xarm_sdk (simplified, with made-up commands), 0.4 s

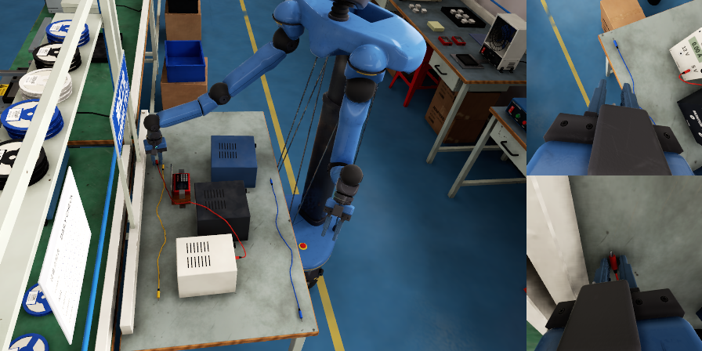R 659 -363 15, -1 0 -100, -95 31 0, 21. L 430 501 216, 54 28 -80, 46 -89 -1, 30. Base. Camera 1259 1017 1352, -49 -53 -69, -79 61 9
right.set_servo_cartesian([659.2, -363.0, 14.7, 179.8, -0.3, -108.0])
right.set_gripper_position(188)
left.set_servo_cartesian([429.5, 500.6, 216.0, -179.5, -37.3, 27.1])
left.set_gripper_position(267)
base.move(0.0, 0.0, 0.0)

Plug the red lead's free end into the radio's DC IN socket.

right.set_servo_cartesian([659.4, -363.0, 10.9, 179.9, -0.3, -108.0])
right.set_gripper_position(0)
left.set_servo_cartesian([429.3, 500.7, 216.0, -179.5, -37.3, 27.1])
base.move(0.0, 0.1, 0.0)
